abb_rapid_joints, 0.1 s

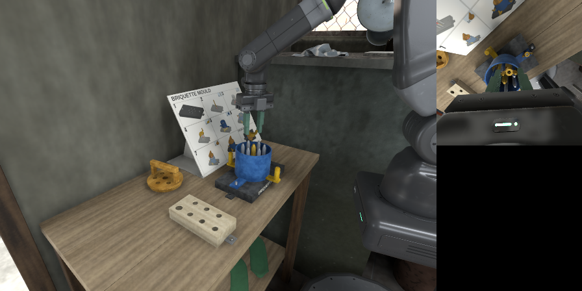R joints 2 31 95 -1 54 46, 500 -79 162, 0 -1 -100, -73 -68 0, 36. Torso joints 443. Camera 332 614 418, 36 -84 -41, -92 -39 0
MoveAbsJ [1.6,31.0,95.1,-0.6,53.7,45.6], vmax, fine, tool0;
g_MoveTo 36.0;
Set_torso [443.1];

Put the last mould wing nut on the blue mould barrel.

MoveAbsJ [-4.6,29.7,94.5,0.2,55.9,36.4], vmax, fine, tool0;
g_MoveTo 26.0;
